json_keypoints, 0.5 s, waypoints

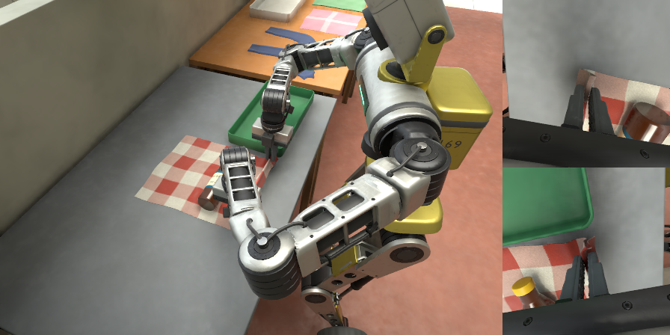R 307 -108 846, 0 0 -100, -95 31 0, 7. L 381 128 846, 1 0 -100, 95 -30 1, 8. Base. Camera 290 644 1582, 7 -69 -72, -100 -10 -1
{"right": {"points": [307.0, -108.2, 966.0, 320.4, -112.5, 846.1, 294.5, -104.1, 846.0]}, "left": {"points": [380.4, 127.6, 965.7, 394.9, 123.6, 845.8, 367.8, 132.1, 845.6]}, "base": [0.0, 0.0, 0.000]}

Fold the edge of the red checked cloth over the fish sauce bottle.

{"right": {"points": [393.0, -136.5, 1003.3, 405.7, -140.9, 883.3, 380.9, -132.8, 883.2]}, "left": {"points": [466.6, 101.2, 1002.6, 480.6, 97.5, 882.7, 454.5, 105.7, 882.6]}, "base": [-0.2, 0.0, 0.000]}
